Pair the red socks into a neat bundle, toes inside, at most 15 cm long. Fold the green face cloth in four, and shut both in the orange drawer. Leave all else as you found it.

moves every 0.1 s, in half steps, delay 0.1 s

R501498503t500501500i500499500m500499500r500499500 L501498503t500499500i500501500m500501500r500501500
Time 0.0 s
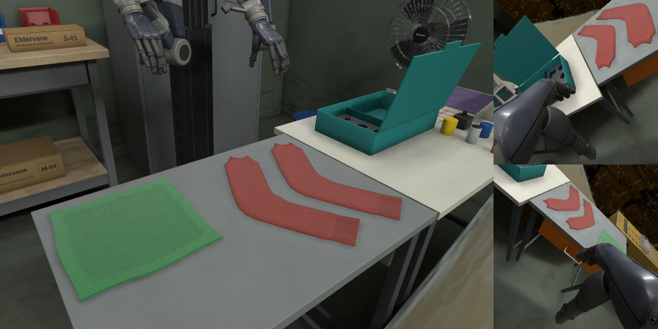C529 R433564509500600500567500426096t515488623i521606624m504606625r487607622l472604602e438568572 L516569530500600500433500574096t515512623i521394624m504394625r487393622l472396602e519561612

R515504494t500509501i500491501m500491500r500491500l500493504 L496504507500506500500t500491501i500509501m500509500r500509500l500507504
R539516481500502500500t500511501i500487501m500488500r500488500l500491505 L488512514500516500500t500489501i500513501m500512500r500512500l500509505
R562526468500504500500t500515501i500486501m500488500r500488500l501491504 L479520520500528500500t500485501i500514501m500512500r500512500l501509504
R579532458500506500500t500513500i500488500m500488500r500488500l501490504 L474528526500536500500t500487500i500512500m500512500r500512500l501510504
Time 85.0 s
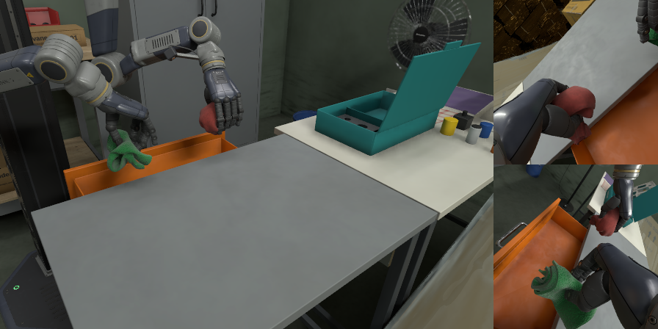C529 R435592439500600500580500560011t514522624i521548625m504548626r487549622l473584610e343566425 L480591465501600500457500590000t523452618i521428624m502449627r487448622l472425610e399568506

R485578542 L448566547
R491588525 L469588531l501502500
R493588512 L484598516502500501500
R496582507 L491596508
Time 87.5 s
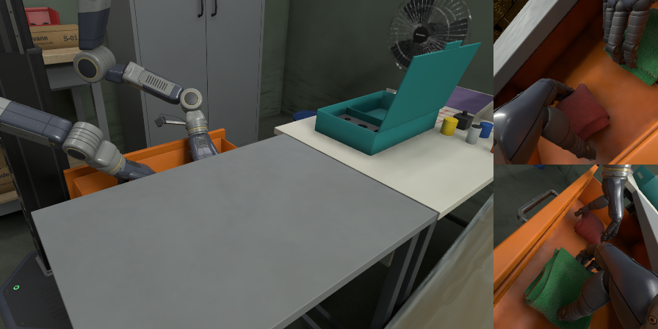C529 R433639448500600500580500560096t515489622i520604622m504603623r488594622l473595607e339566427 L469641475500600500459500591096t515513623i521396625m504396625r488395622l472400604e390566513

R498468499t500507502i501492503m500493503r500503499 L497478501
R497446501t500509502 L498464499
R497432501 L497458501t500499500
R496426500t500503501 L499454502
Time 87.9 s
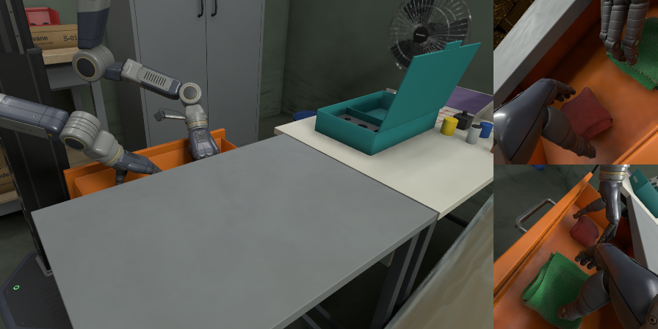C529 R433631448500600500580500560086t515496624i521597625m504597625r488597621l473595607e338567428 L469636475500600500459500591096t515511623i521396625m504395625r488395621l472400604e389566514

R494412494 L498450503
R491398488 L498448503
R481398473 L496440507
R471408454 L498432508
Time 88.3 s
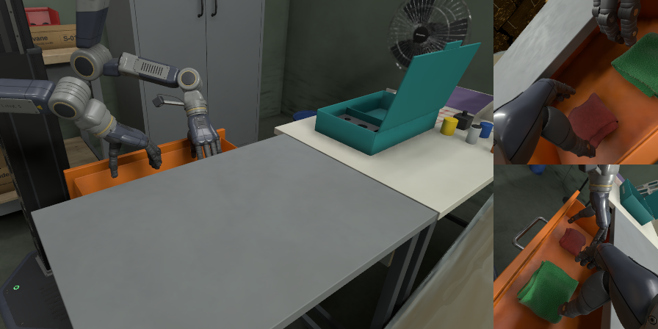C529 R431611446501600500580499560084t515498625i520597625m504596625r488597621l473595607e335567428 L469625476500600500459500591096t515510623i521396625m504395625r488395621l472400604e387565515

R461422434 L498430508
R458436424 L496432507
R463452431 L496446507
R472466448 L499462506
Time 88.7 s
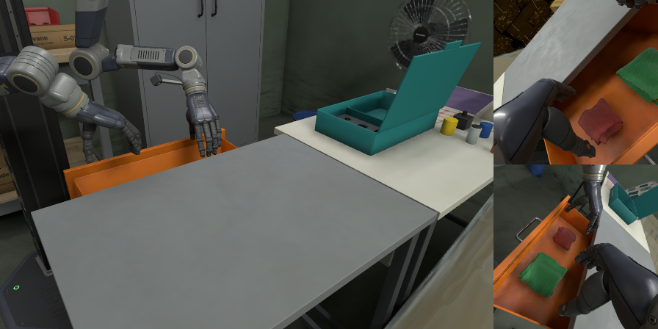C529 R423594430501600500580499560084t515498625i520597625m504596625r488597621l473595607e333567428 L469609478500600500459500591096t515510623i521396625m504395625r488395621l472400604e386565515

R485482471 L498480503
hold
hold
hold
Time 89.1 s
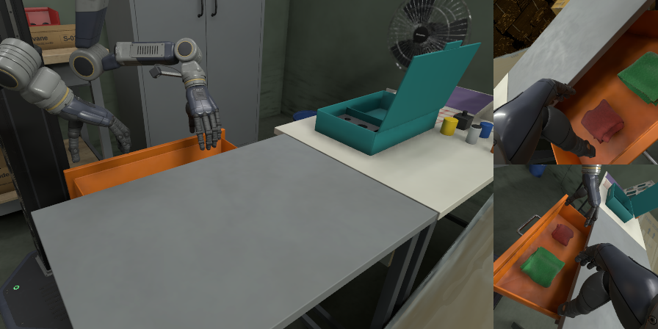C529 R421592426500600500580500560084t515498625i520597625m504596625r488597621l473595607e333567428 L469607478500600500459500591096t515510623i521396625m504395625r488395621l472400604e386565515

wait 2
R497498501
hold
Le500502488
hold
Le501502482
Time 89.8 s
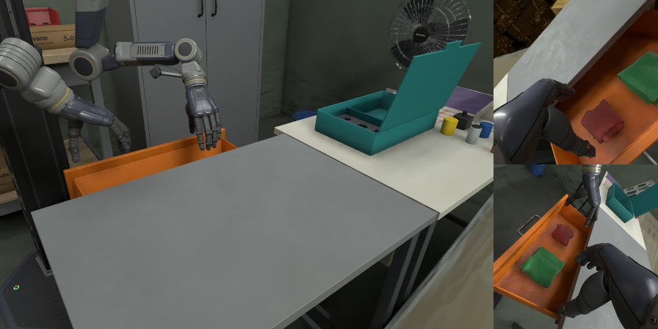C529 R421592426500600500580500560084t515498625i520597625m504596625r488597621l473595607e333567428 L469607478500600500459500591096t515510623i521396625m504395625r488395621l472400604e386565514

L497496510498498499500t500490501i500507501m500506500r500506500l500519505
L493494540495492497500t500484501i500513501m500512500r500513500l500525505
L487490568490486494500t500485501i500513500m500512500r500513500l500522503
L483488594486480492500t500488500i500510499m500512500r500512500l500514501e458488490
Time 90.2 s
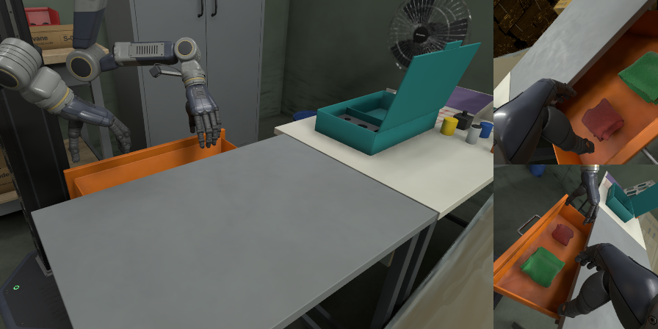C529 R421592426500600500580500560084t515498625i520597625m504596625r488597621l473595607e333567428 L468606481501600498457502590084t515501624i521403626m504401625r488401621l472416609e384565512

L479488606484476491500t500487500i500510500m500512500r500512500l500507500e461488480
L478494605485476489500t500487500i500512500m500512500r500512500l500505500
L473506593482478487500t500489500i500512500m500512500r500512500l500504500
L470522570477482484500t500490500i500512500m500512500r500512500
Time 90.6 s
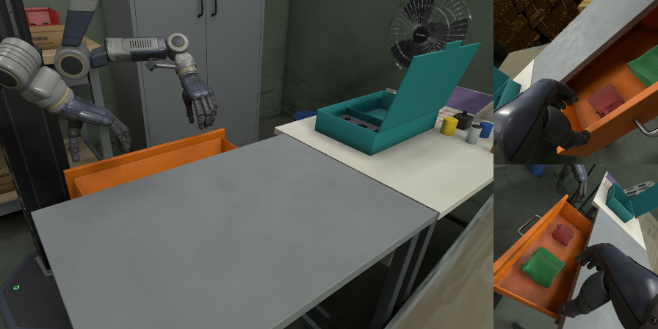C529 R421592426500600500580500560084t515498625i520597625m504596625r488597621l473595607e333567428 L464604505511599487442517580049t515483625i521420626m504419625r488419621l472430609e374562508

L465534549476484482500t500491500i500512500m500512500r500512500
L467546534475486479500t500492500i500510500m500511500r500510500
L473564524478490478500t500493498i500504499m500502499r500505500l500499500
L486586513482496483500t499500500i500501500m500501500r500501500l501500500
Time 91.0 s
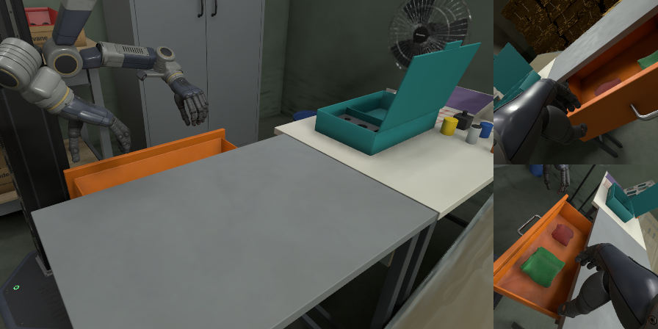C529 R421592426500600500580500560084t515498625i520597625m504596625r488597621l473595607e334567428 L458613514527592471437540567024t515473625i521434625m504433625r488433622l472433609e372561504

L498598499485498487500t500494498i500504499m500502499r500501500
L512588484488500489500t502480494i500512497m500507499l500501500
L519566470492500491500t500501500i501500500m500500501
L528540458492500493500t500500501i500500501m500500501
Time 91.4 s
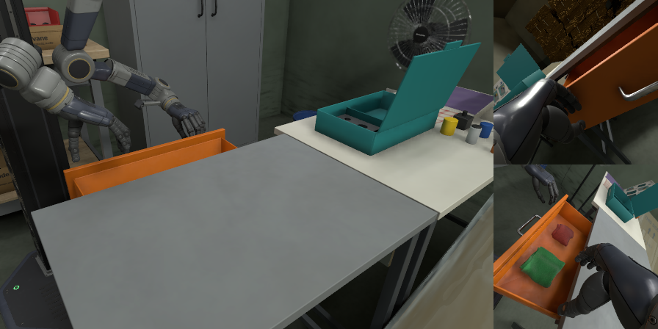C529 R421592426500600500580500560084t515498625i520597625m504596625r488597621l473595607e333567428 L458630513536585462441552561013t515465622i521439624m504435624r488434621l473433609e381564504

L533522450494500494500t499511504i500494502m500499501
L544512435496502495500
L555510423498504499500t500504501m500491504
L561508417498504499500m499488504
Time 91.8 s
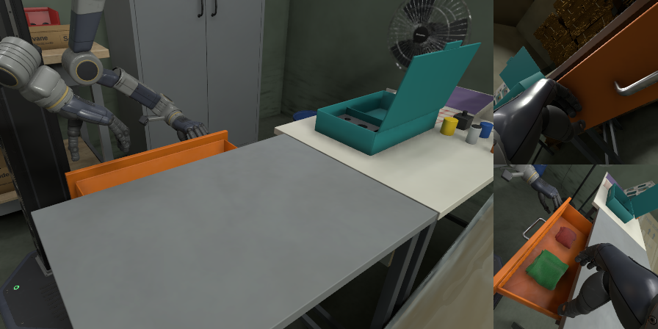C529 R420591427500600500580500560084t515498625i520597625m504596625r488597621l473595607e334567428 L465635504542580458443559557013t515469624i521438625m504444622r488435621l472433609e385565504

L562506415498504499500i500496501m499487505
L560504414499504497500i500495501m499485505
L559502416498502496500m500483505r499500500
L557502420497502498500i501494501m500482505
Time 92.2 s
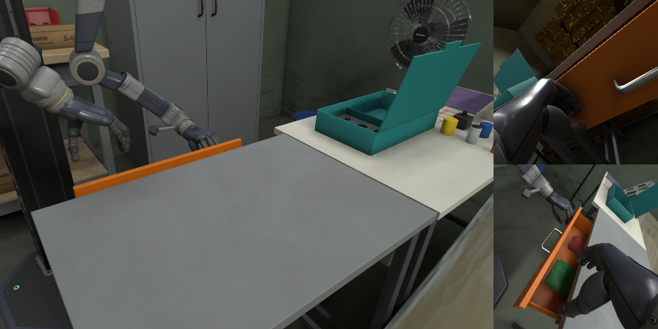C529 R420592426500600500580500560084t515498625i520597625m504596625r488597621l473595607e333567428 L478636487544578455446563556015t515471625i521438625m504443623r488435621l472433609e389566505

L551500426m500482505
L541498440501504498500i501495501m500481504
L530498455i501495501m500481504r501500500
L526496462500502500500m500481504
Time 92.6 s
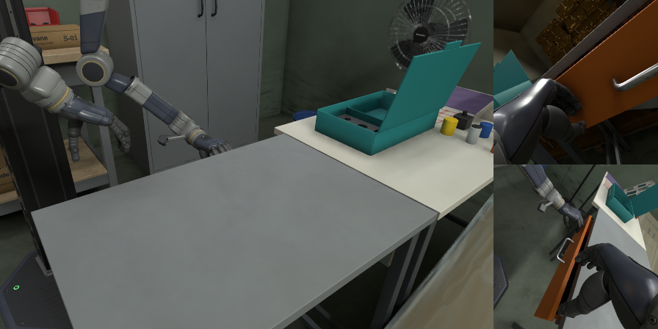C529 R421592426500600500580500560084t515498625i520597625m504596625r488597621l473595607e333567428 L487636476545577454447564555018t515471625i521435625m504439624r487435621l472433609e395567505

L523494463500502500500
L524494461i500497501m499482504
L525494464m499481504
Li500498501
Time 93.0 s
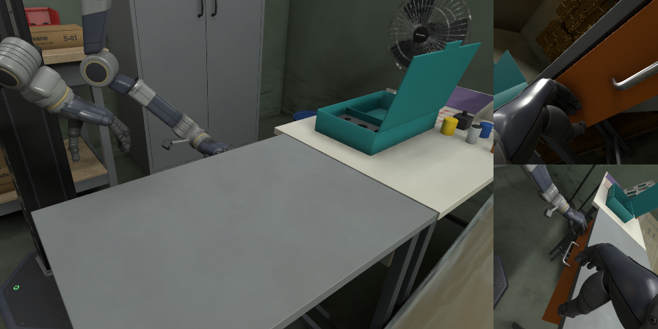C529 R421591426500600500580500560084t515498625i520597625m504596625r488597621l473595607e334567428 L490636471545576454446565554018t515471625i521436625m504439624r488435621l472433609e397568505

L515496478m499478505
L515496478m499477505
Li500494502m500476505
Lm500475505
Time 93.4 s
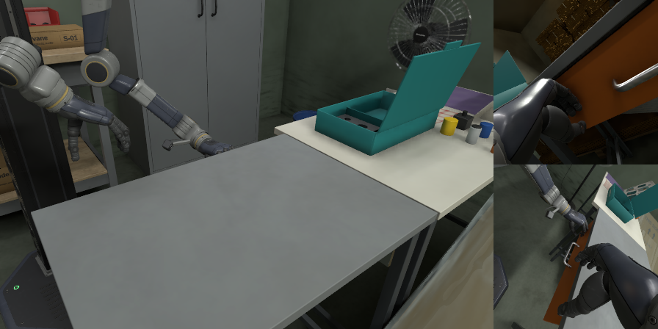C529 R420591427500600500580500560084t515498625i520597625m504596625r488597621l473595607e333567428 L490636470545576454446565554017t515471625i521438625m504441624r488435621l472433609e397568505

Lm500474505
Li500493501m500473505
hold
Li500492501m500472505
Lm500471505
Lm500470505
Lm500470505
Li500492501m500469505
L505494491
L492492509505504503500m500468505
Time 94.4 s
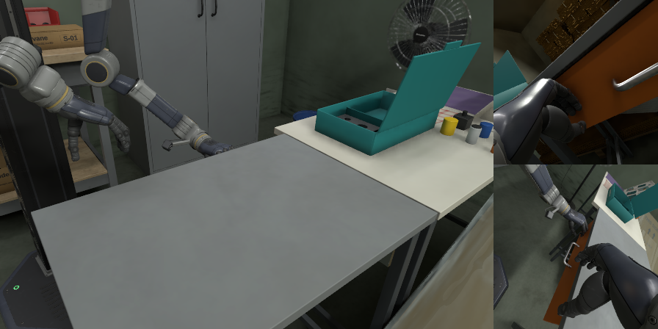C529 R420591426500600500580500560084t515498625i520597625m504596625r488597621l473595607e333567428 L490637471545576454446565554021t515471625i521433626m504435626r488435621l472433609e397568505

L480484528505504503500
L467480541505504503500i500503499m501479501
L459474552508502507500i500506499m501493500
L455464559508500509500m500517498
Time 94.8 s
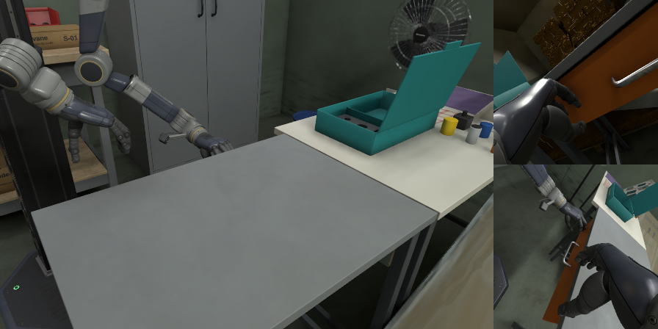C529 R421592425500600500580500560084t515498625i520597625m504596625r488597621l473595607e334567428 L484633479542579456445561557035t515471625i521432626m505409629r488435621l472433609e389566506

L459460552508500509500i500503500m499523497
L467466541508500507500m499521496
L482480524m500512498
L493492508502502501500m500505499
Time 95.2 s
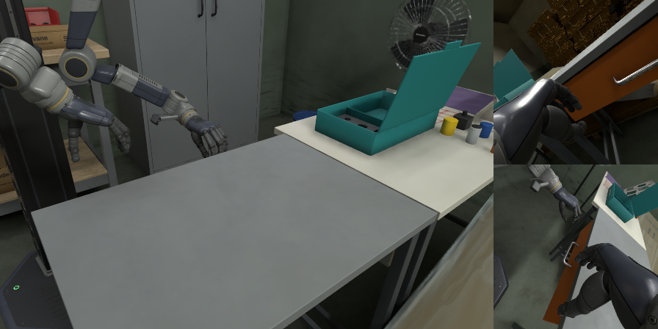C529 R421592426500600500580500560084t515498625i520597625m504596625r488597621l473595607e333567428 L477627488538584461442555560021t515471625i521435626m504434626r488435621l472433609e380564507

hold
L500498500500500500500
hold
hold
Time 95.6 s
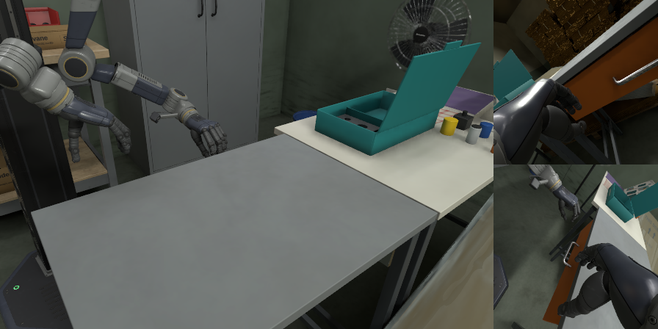C529 R421592426500600500580500560084t515498625i520597625m504596625r488597621l473595607e333567428 L477627488538584461442554561020t515471625i521435626m504435625r488435621l472433609e380564507

hold
hold
hold
hold
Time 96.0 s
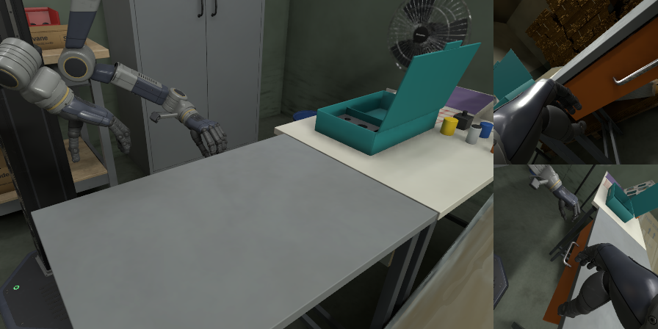C529 R421592426500600500580500560084t515498625i520597625m504596625r488597621l473595607e333567428 L477627488538584461442554561020t515471625i521435626m504435625r488435621l472433609e380564507

hold
hold
hold
hold
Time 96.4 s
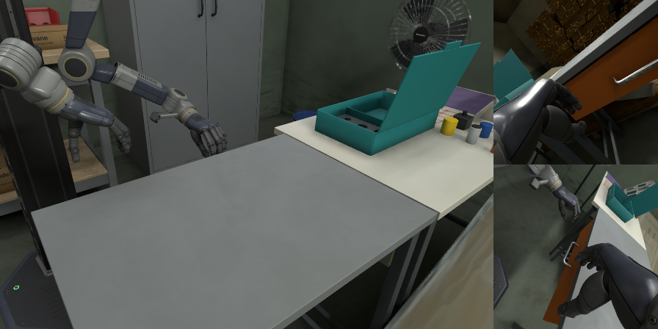C529 R421592426500600500580500560084t515498625i520597625m504596625r488597621l473595607e333567428 L477627488538584461442554561020t515471625i521435626m504435625r488435621l472433609e380564507

done
